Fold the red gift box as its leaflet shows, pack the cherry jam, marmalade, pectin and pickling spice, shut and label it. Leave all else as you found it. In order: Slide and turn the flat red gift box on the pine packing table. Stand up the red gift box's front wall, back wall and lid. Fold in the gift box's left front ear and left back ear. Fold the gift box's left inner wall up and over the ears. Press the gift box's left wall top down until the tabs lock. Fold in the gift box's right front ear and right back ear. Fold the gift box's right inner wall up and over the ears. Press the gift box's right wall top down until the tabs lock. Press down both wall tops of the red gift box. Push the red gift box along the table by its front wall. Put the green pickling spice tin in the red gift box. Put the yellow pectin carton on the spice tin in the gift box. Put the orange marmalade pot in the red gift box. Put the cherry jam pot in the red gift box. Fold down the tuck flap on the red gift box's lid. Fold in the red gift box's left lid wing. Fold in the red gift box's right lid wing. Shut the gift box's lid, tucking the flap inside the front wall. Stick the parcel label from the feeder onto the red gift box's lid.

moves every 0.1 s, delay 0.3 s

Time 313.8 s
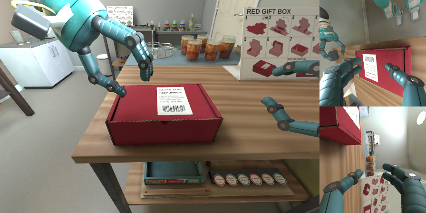C537 R553532303476507597499400507044t500469646i512530647m488530647e631505216 L484528304561579488423562515051t500536646i512467646m488468647e387487264 E496537

L485497500
hold
hold
hold
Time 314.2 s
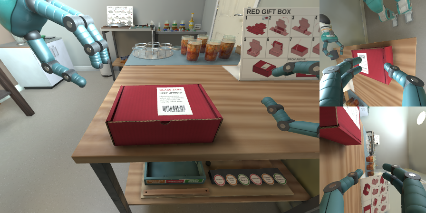C537 R553532303476507597499400507044t500469646i512530647m488530647e631505216 L464523305561579488423562515050t500535645i512467646m488467647e378484256 E496537

hold
hold
hold
hold
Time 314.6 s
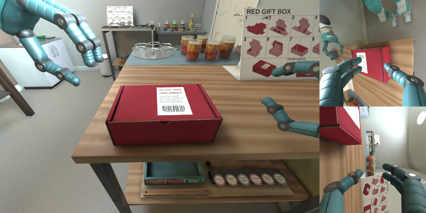C537 R553532303476507597499400507044t500469646i512530647m488530647e631505216 L463522305561579488423562515050t500535645i512467646m488467647e377483256 E496537

hold
hold
L500500500
hold
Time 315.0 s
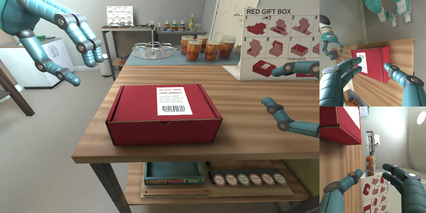C537 R553532303476507597499400507044t500469646i512530647m488530647e631505216 L463522305561579488423562515050t500535645i512467646m488467647e377483256 E496537

done
